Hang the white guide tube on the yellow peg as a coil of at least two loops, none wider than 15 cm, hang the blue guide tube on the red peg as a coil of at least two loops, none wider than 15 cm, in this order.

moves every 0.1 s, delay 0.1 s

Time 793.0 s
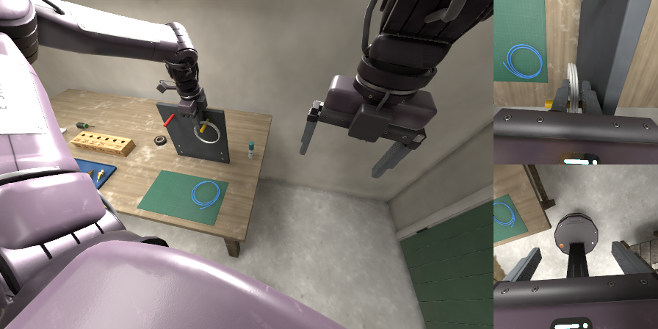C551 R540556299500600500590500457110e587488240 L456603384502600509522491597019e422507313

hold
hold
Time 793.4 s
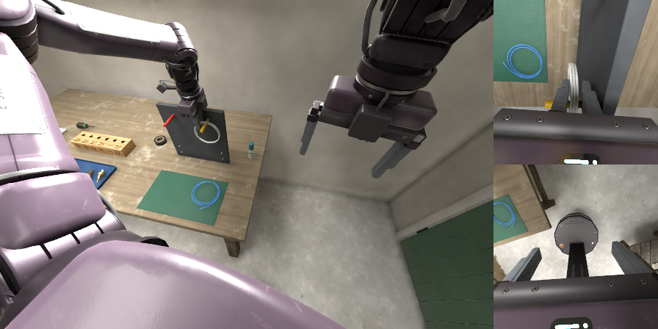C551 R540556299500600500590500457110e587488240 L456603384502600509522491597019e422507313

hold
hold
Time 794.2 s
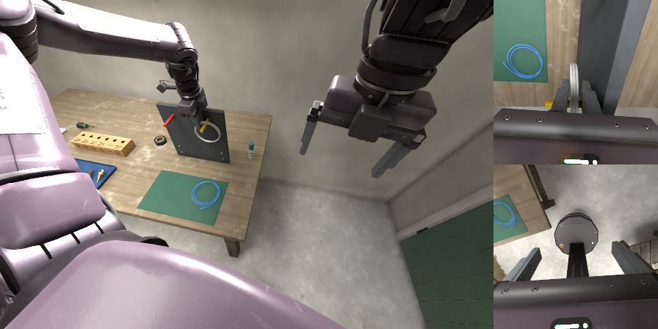C551 R540556299500600500590500457110e587488240 L456603384502600509522491597019e422507313

L500486496
L500481494500498500500e498498497
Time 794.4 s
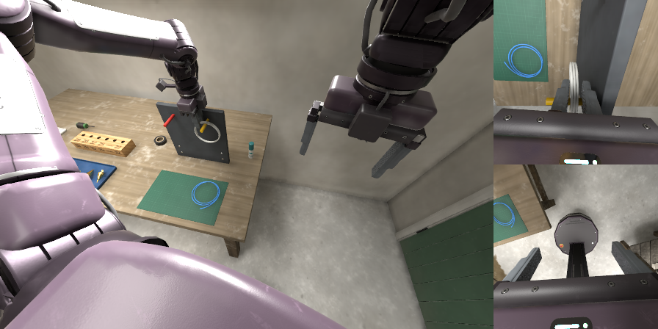C551 R540556299500600500590500457110e587488240 L456601384502600509522491597019e422506312

L499479487500496500500e491501495
L499481479500493500500e487499492
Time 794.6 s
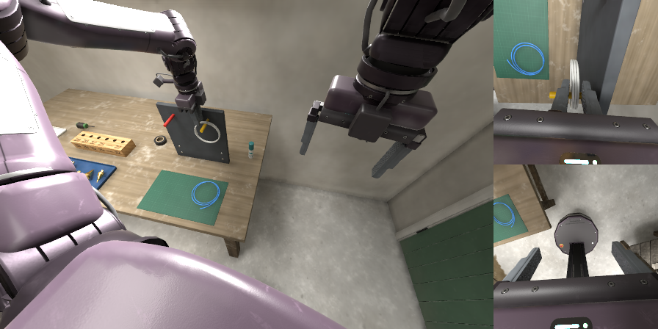C551 R540556299500600500590500457110e587488240 L456596383502600509520491597019e421505311

L501487470499489500500
L503494462499486500517e485498487
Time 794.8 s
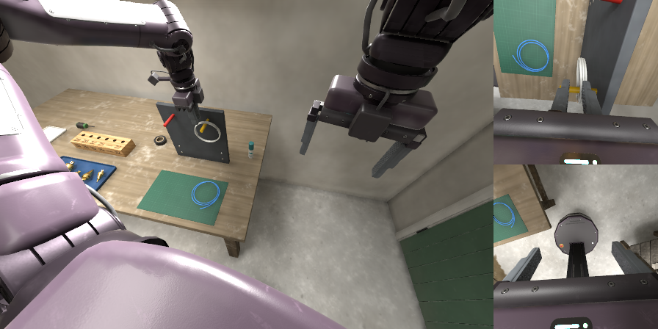C551 R540556299500600500590500457110e587488240 L456594379502600509516491598019e417505309

L506502457498483500500e484501488
L508508456498482500500e485505492
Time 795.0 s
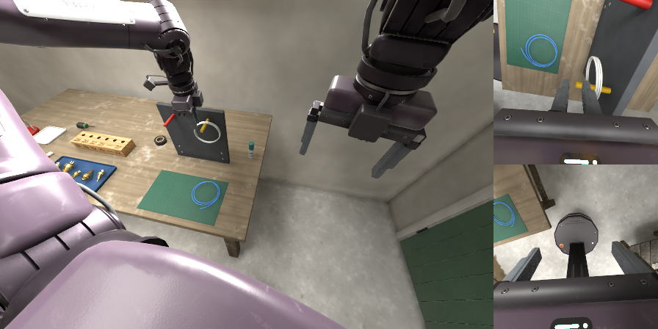C551 R540556299500600500590500457110e587488240 L457592369501600508502492600019e413505305

L511515459498483499500
L512520461498483499500
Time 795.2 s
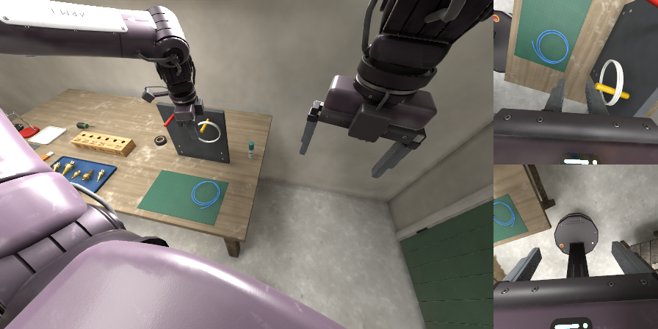C551 R540556299500600500590500457110e587488240 L459595360500600507489493599036e409506303

L512525465498482500500
L511530469498482500500
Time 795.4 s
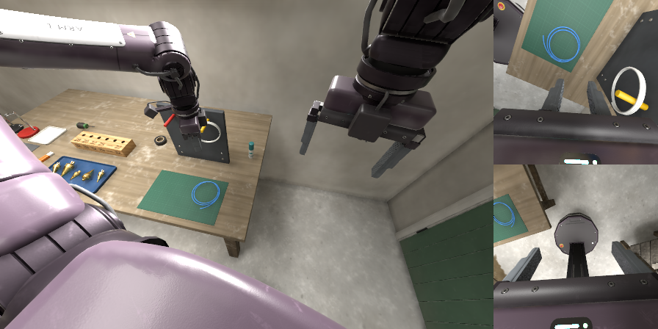C551 R540556300500600500590500457110e587488240 L461600352500600506475494597036e406509303

L511534473498483499500
L509537476498483499500
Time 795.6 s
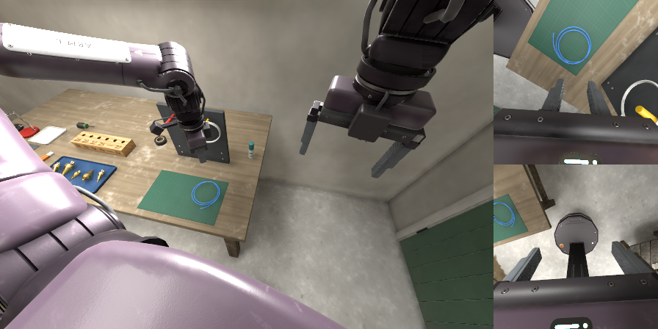C551 R540556300500600500590500457110e587488240 L464607346499600504463496593036e406511304

L508539481499482499500
L507541485499482499500
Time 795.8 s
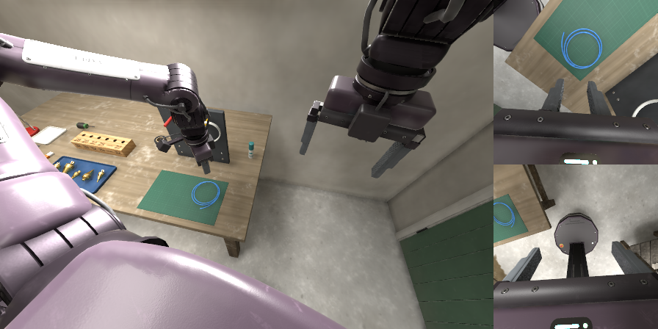C551 R540556300500600500590500457110e587488240 L465614342499600503454497589036e406514307

L505542488499482499500
L503542491499483500500
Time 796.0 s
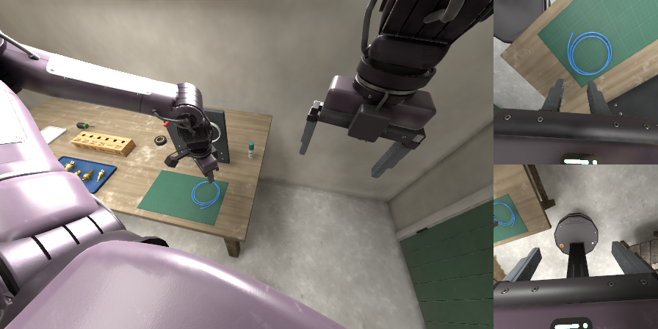C551 R540556300500600500590500457110e587488240 L467626338499600502439498579036e408517310

L502537494499485500500
L502530496499488499500
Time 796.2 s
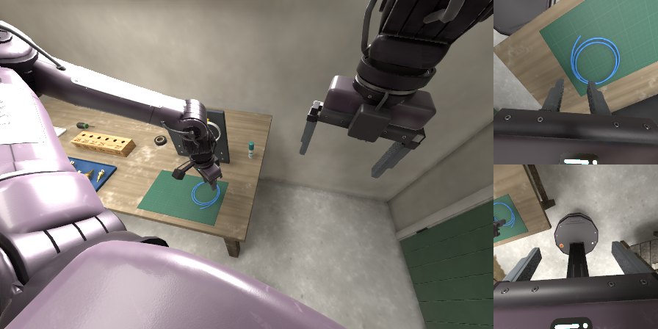C551 R540556300500600500590500457110e587488240 L467633337499600501431498573036e411520314

L501521497500491499500
L501512497500495499500
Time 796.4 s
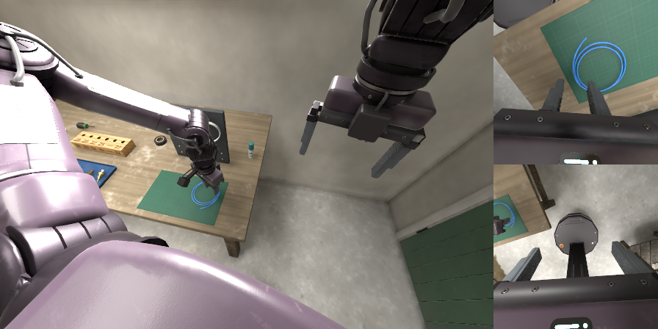C551 R540556299500600500590500457110e587488240 L467641336499600500423500564036e413523317

L501505498500498500500
hold
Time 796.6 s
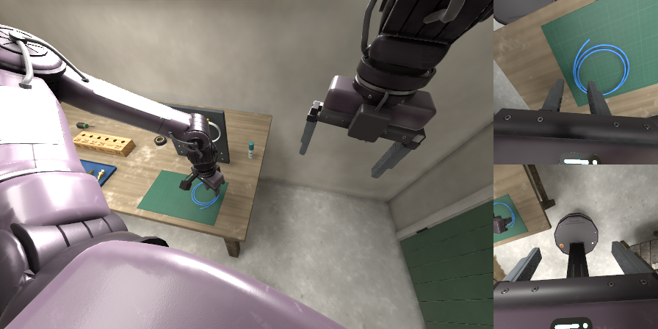C551 R540556299500600500590500457110e587488240 L468644336500600500421500562036e414525318

hold
hold
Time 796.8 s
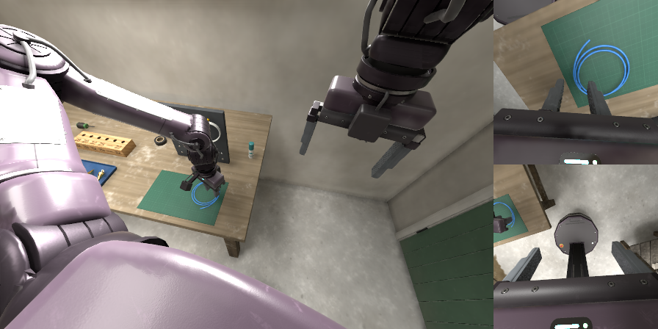C551 R540556299500600500590500457110e587488240 L468644336499600500421500562036e415525319

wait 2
L499499499
hold
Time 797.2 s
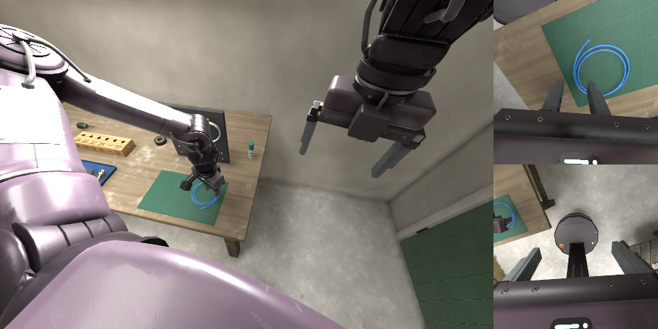C551 R540556299500600500590500457110e587488240 L468644336499600500421500562036e415525319

hold
hold
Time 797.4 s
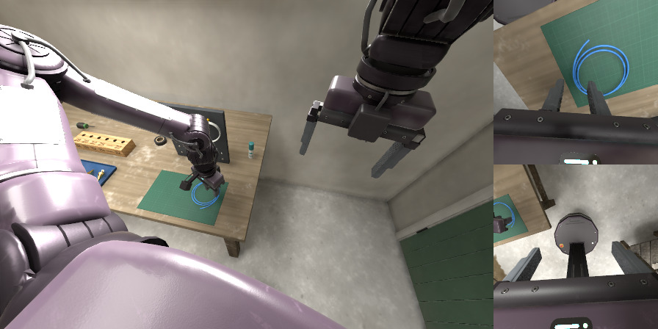C551 R540556299500600500590500457110e587488240 L467644336499600500421500562036e414525319

L500503499
L501509499e508501505
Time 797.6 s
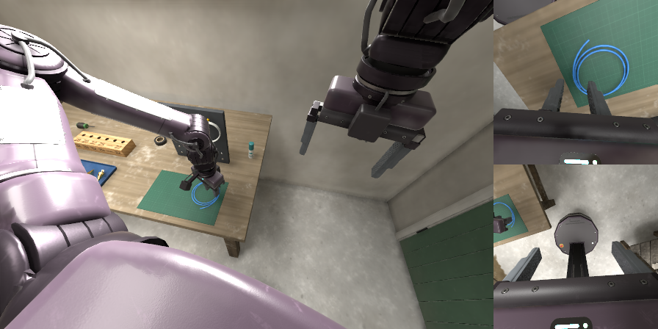C551 R540556299500600500590500457110e587488240 L467644336499600500421500562036e414525319

L501517500e515501509
L501524500500500499500e517507511
